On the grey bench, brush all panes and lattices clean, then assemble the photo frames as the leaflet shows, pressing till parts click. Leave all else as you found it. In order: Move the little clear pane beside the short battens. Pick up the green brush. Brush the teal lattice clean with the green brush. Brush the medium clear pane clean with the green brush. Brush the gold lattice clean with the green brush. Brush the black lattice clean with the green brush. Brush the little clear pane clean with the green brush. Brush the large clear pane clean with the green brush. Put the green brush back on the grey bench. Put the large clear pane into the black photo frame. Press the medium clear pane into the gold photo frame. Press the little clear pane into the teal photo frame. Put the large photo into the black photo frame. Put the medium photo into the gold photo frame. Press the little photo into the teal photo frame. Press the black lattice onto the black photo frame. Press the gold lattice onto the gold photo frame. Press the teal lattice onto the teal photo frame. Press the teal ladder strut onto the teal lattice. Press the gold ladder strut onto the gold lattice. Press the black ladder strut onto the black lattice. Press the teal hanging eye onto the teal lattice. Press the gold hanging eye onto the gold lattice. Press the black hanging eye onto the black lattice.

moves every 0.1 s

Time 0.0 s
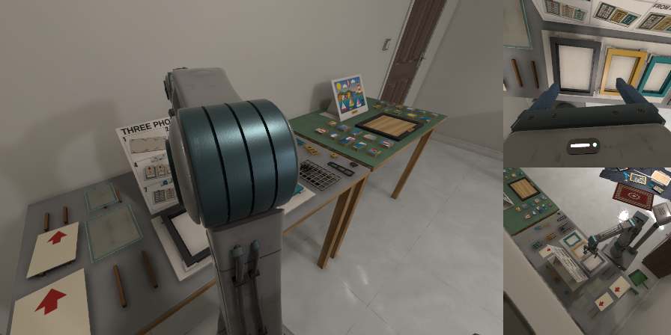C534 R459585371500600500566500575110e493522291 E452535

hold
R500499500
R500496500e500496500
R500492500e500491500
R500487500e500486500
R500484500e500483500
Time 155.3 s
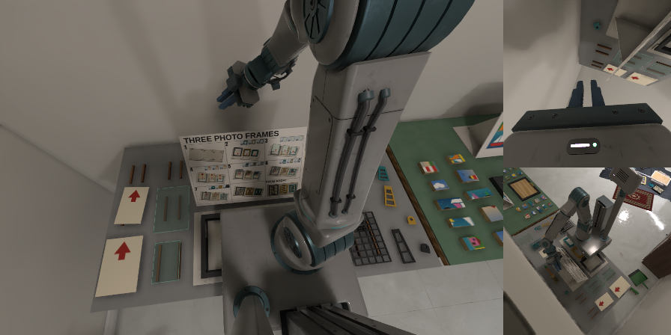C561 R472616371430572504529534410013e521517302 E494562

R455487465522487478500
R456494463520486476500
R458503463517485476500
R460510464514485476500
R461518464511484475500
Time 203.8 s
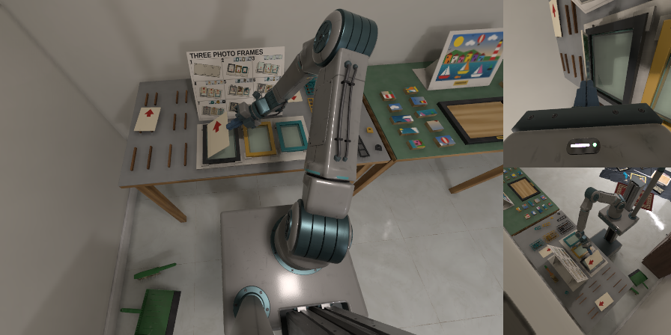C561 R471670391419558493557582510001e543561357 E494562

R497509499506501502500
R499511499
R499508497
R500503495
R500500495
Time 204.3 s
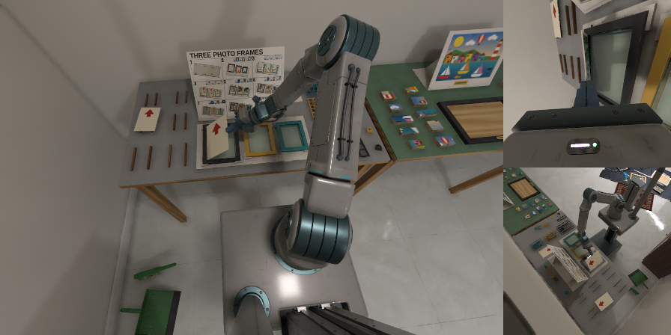C561 R470673390418557495556582512001e546564358 E494562

R500500498
R500502501498500500500
R500503503496500500500
R499504503495500500500
R498504503495500500500
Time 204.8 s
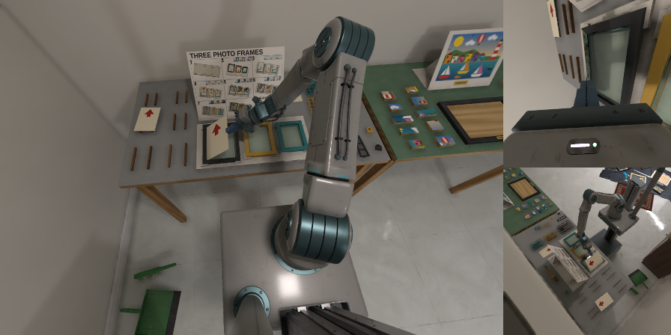C561 R470675390418557492556582508001e544565359 E494562

R498503502
R498502502
hold
R499501500500500500514
R499501499500500500509
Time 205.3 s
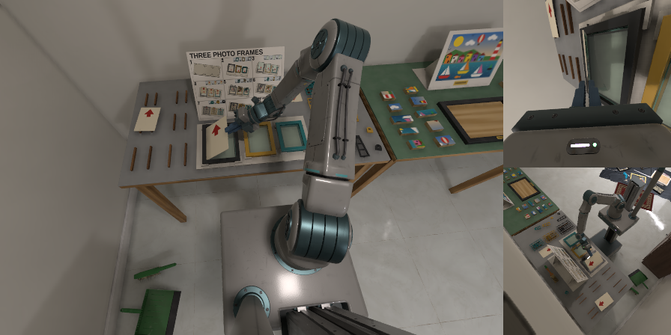C561 R469675391418557491556582507006e543566360 E494562

hold
hold
R501501500500500499500
R502507501500500497500
R504513501500501495500
R507518501500501495500
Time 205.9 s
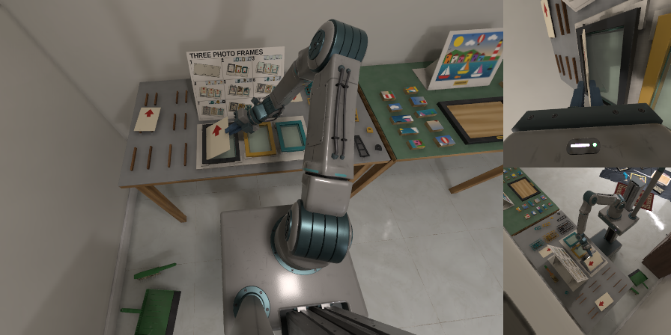C561 R469677391420559491559581507010e542567360 E494562

R509519501
R509519501500500498500e499512506
R508518501500500498500e498511505
R505515500501500498500
R505512500501500498500
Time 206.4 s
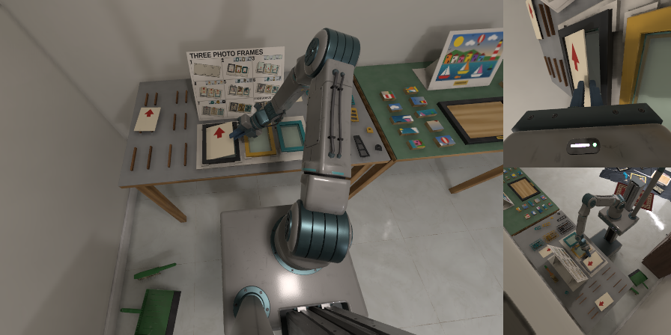C561 R473687391423563492563578506010e542572363 E494562

R506504500
R507497501
R508491501
R508487501
R506480500
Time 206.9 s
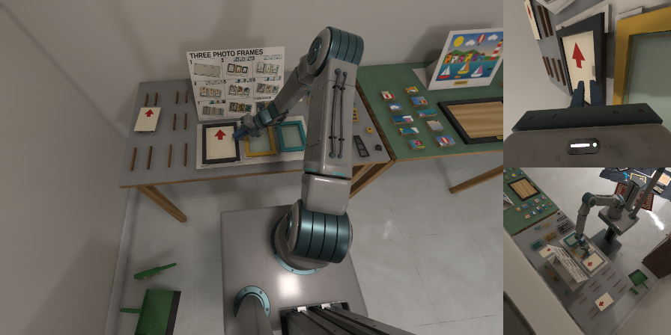C561 R477686392424564492564577507010e543570362 E494562

R504473500
R504470500
R504472501
R502482501
hold
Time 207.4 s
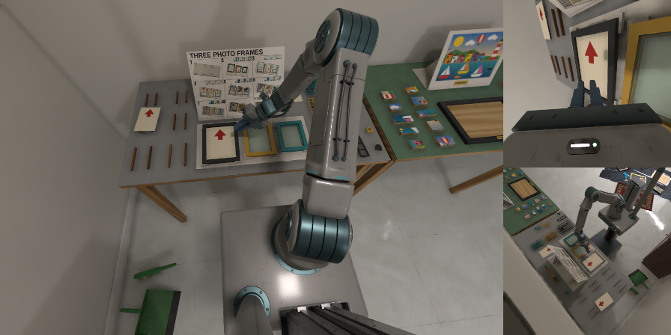C561 R479673392424564493564577507010e543560356 E494562

hold
hold
hold
R477499489500500494540
R453498479500501489540
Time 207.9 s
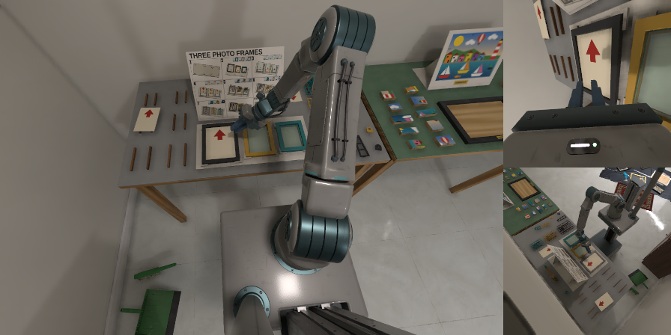C561 R476673391425566492566575506015e540558356 E494562

R438497472500501486540
R440498472500501485540
R442499473501501486540
R441501473501501486526
R441503472501502486500
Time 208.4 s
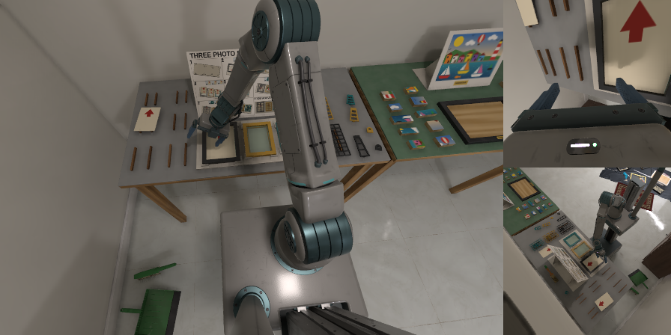C561 R446673376444583494582556505110e511549347 E494562

R441503473501502486500
R441505473501501486500
R441506473501501486500
R441508472501501486500
R441509472502502486500
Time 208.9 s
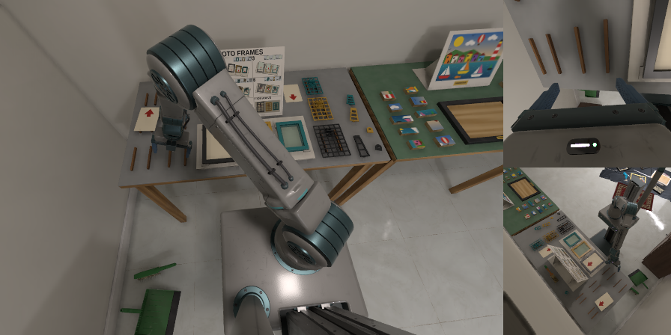C561 R413676361469595496595531504110e473552325 E494562

R441510472502502486500e436533442
R441512472501502486500
R443513472501501486500
R447514474502501487500
R453513477502501489500
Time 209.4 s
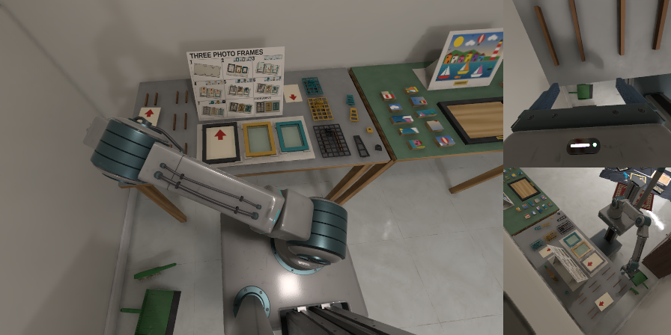C561 R384683347493600499600507502110e446574301 E494562

R461511481501501491500
R477507490501501495500
R491502496
R499499500
hold
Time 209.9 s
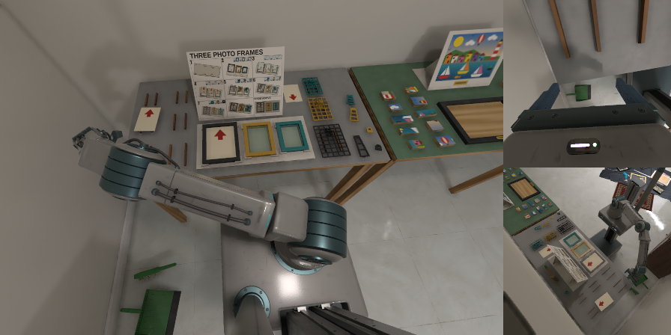C561 R376685343500600500600500501110e441587298 E494562

hold
hold
B502500500
B509500500
B520500500
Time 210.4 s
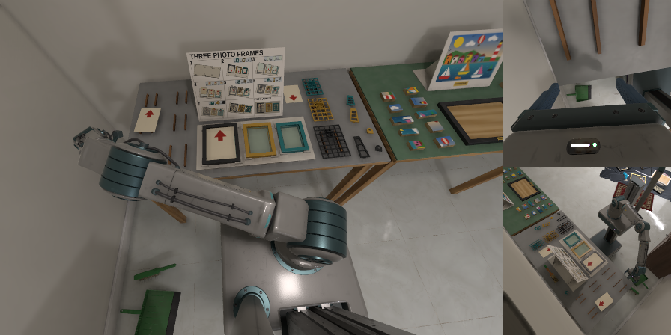C561 R376685343500600500600500501110e441587298 E494562

B532500500
B542500500
B550500500
B557500499
B564500499
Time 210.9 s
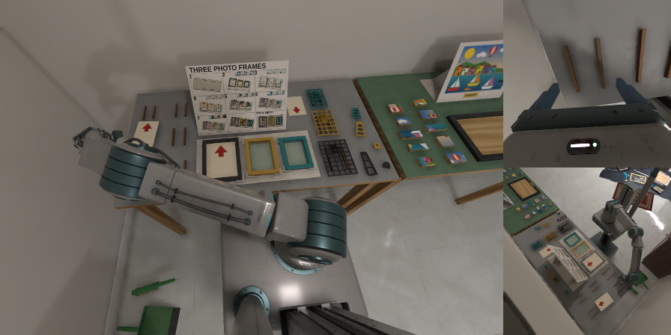C561 R376685343500600500600500501110e441587295 E494562

B568500499
B571500500
B571500500
B570500500
B567500500
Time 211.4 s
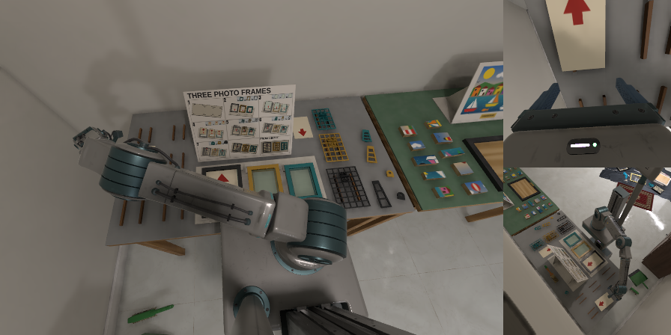C561 R376685343500600500600500501110e441587295 E494562

B563500500
B557500500
B550500500
B541500500
B530500500
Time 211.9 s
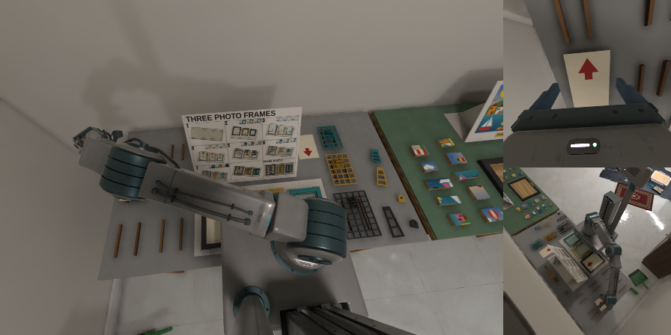C561 R376686343500600500600500501110e441587296 E494562

B519500500
R501499498500500500500 B509500500
hold
hold
hold
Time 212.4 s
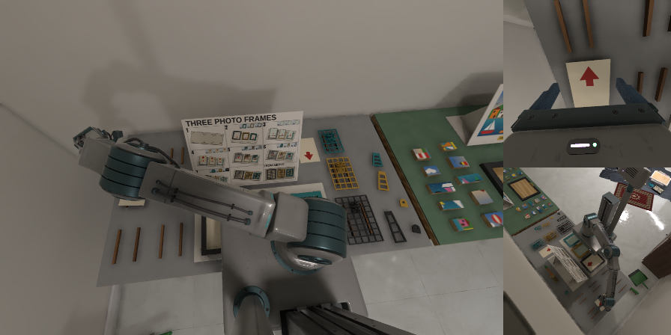C561 R376685343500600500600500501110e441587298 E494562

R500500501
hold
hold
hold
R502510502
R503519504
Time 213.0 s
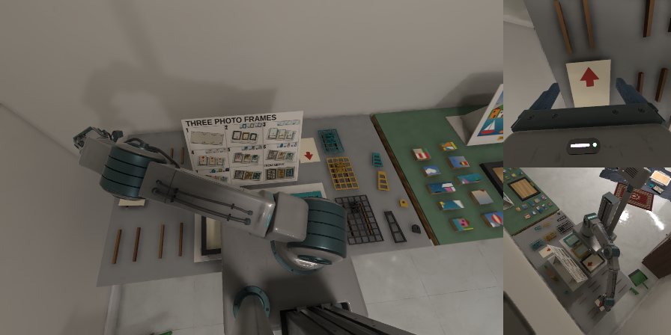C561 R376686343500600500600500501110e441588299 E494562

R504523504
R502519502
R501515501
R501513500
R500508500
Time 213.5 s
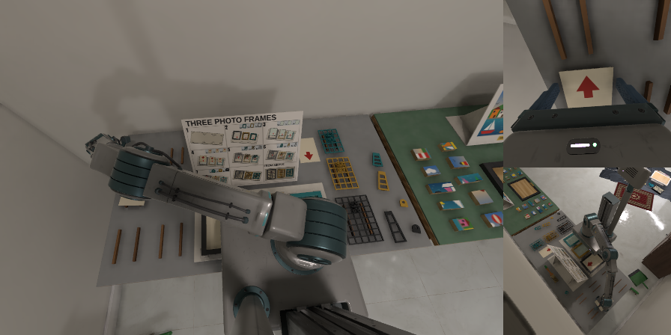C561 R377696344500600500600500501110e440594301 E494562

hold
hold
R501499501500500500460
R501499501500500500460
R501500500500500500460
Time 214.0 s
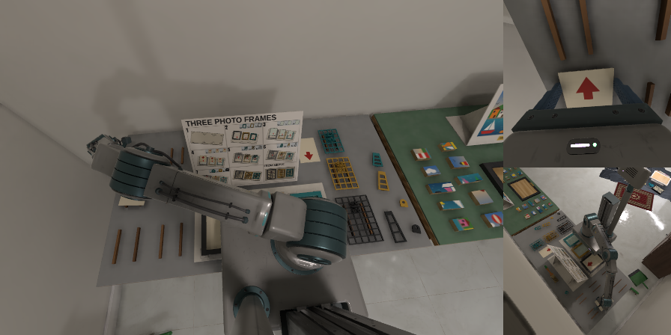C561 R377697345500600500600500501099e440595301 E494562

R500500500500500500490
R500498500500500500490
R500489500500500500490
R500479500
R500472500
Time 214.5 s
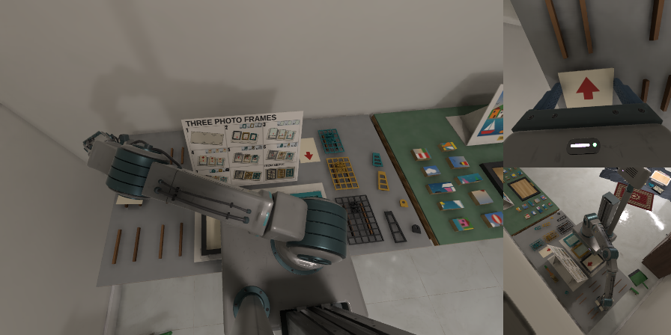C561 R377691345500600500600500501099e441592300 E494562

R500473500
R500483500
hold
hold
hold
B494500500
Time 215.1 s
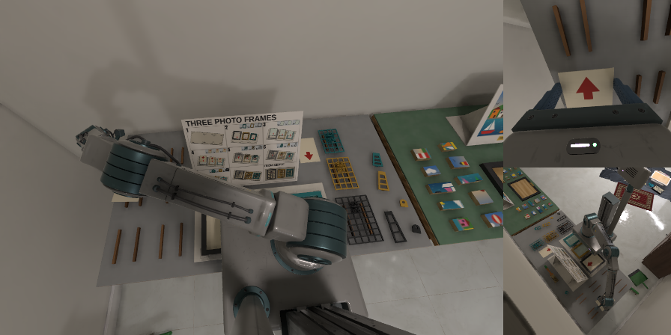C561 R377686345500600500600500501099e441587300 E494562

B483500500
R501499498 B469500500
B457500501
B447500501
B440500501
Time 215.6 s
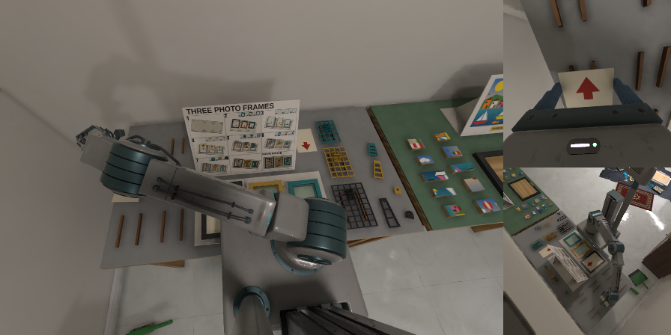C561 R377686344500600500600500501099e441587299 E494562

B435500500
B432500500
B432500500
B435500501
B440500501
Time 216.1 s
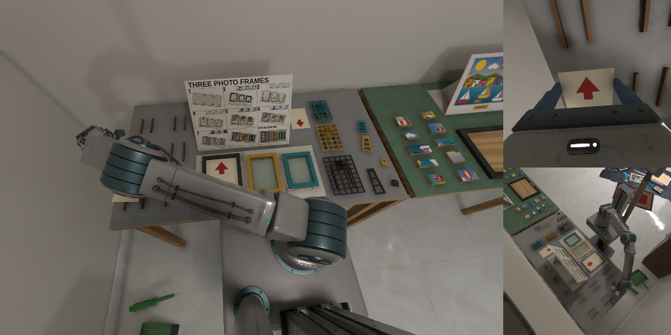C561 R377686344500600500600500501099e442587296 E494562

B448500500
B457500500
B469500500
B482500500
hold
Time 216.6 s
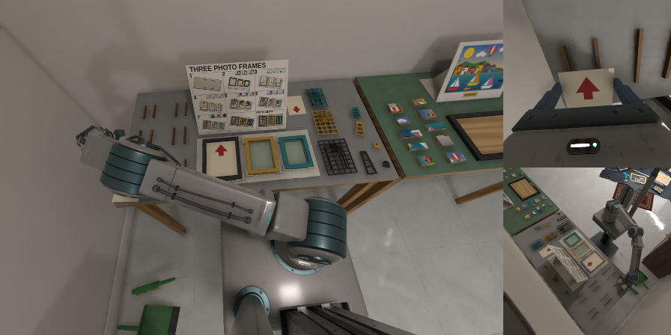C561 R377685345500600500600500501099e441587300 E494562

hold
R500500501
hold
hold
hold
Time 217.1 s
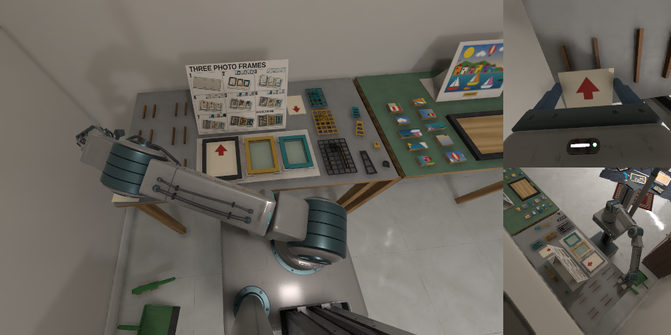C561 R377686344500600500600500501099e441587300 E494562

R526496508
R552492516501499500500
R567489521502499500500
R567491521502499500500
R565494520502498499500
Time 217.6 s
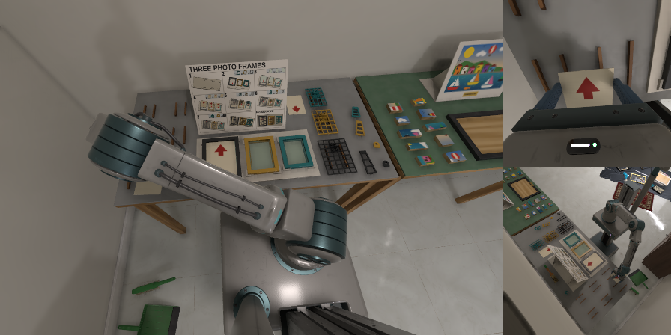C561 R397683351499600502600501502099e448568302 E494562

R565495520
R566495520501499499500e522473515
R566497521502499500500
R565498521502499500500
R565499520502499500500
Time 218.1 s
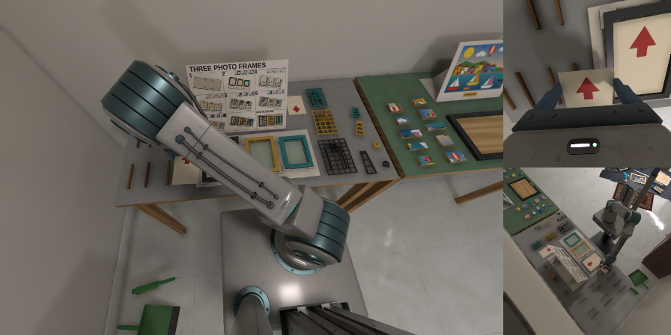C561 R431681361499600505600501505099e461554311 E494562

R565500520501498499500
R565502519501498499500
R565503520502499500500
R566504520502499500500
R566505520
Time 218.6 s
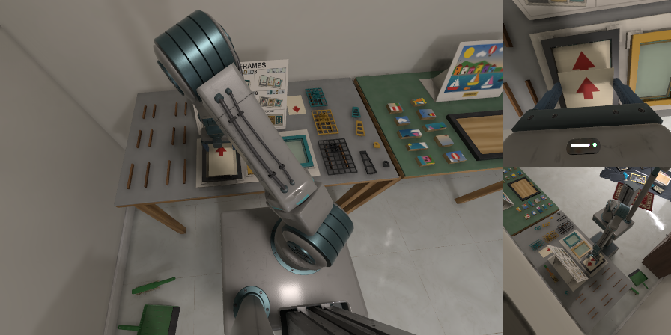C561 R467682373499600509600501508099e479547326 E494562

R565507520501499499500
R563508519502499500500
R560508518502499500500
R554507516501499500500
R545507513501499500500
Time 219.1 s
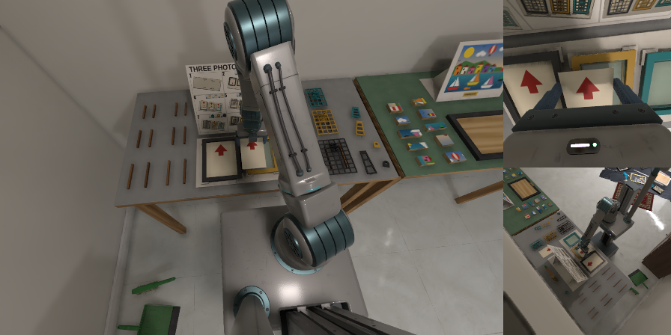C561 R498686383498599511599500510099e502547342 E494562

R526504508
R510502503
hold
hold
R500499500
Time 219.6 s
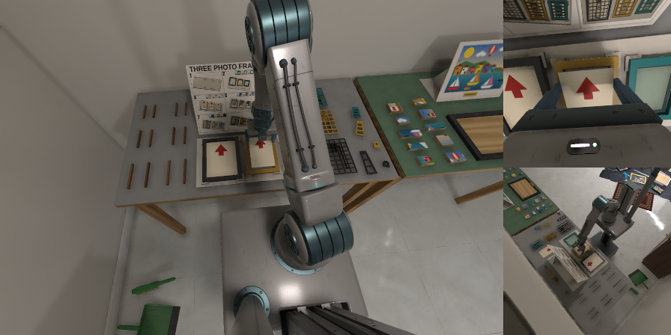C561 R505687385498599512599500511099e508547345 E494562

hold
hold
hold
hold
R499504500500500504500
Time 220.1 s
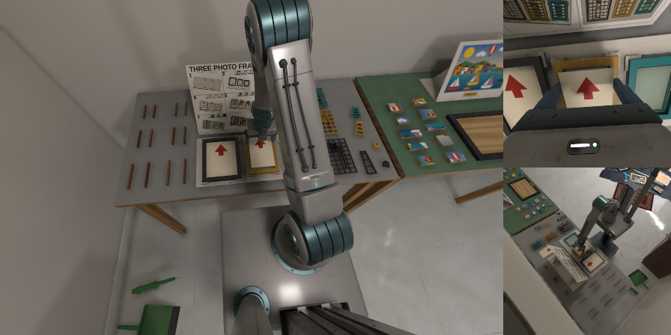C561 R505687385498599512599501511099e508547345 E494562

R498507501499500507500
R499509501
R500509500
R500506499
R503503500
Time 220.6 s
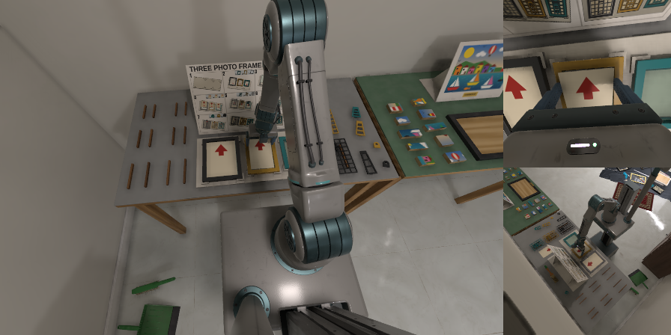C561 R505691385492599511599507511099e516550349 E494562

R504500501
hold
R500503499501500497500
R499505498501500493500
R499505498
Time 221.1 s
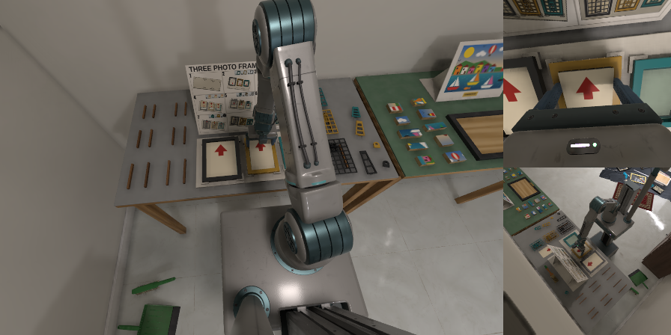C561 R505692385498599512599501511099e511551349 E494562

R499503498
hold
R501501499500500500514
hold
hold
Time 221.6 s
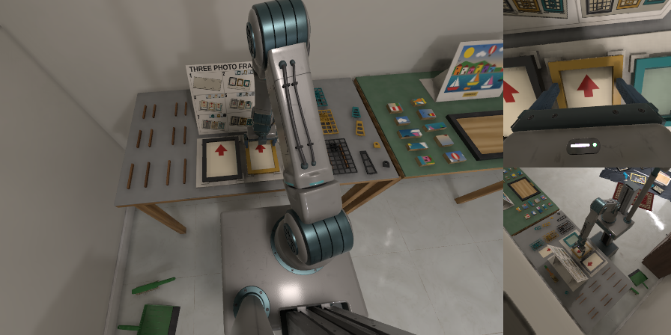C561 R505693385498599512599500511110e509552348 E494562

R500500500
R500498500
R499487500
R500474500
R500466500
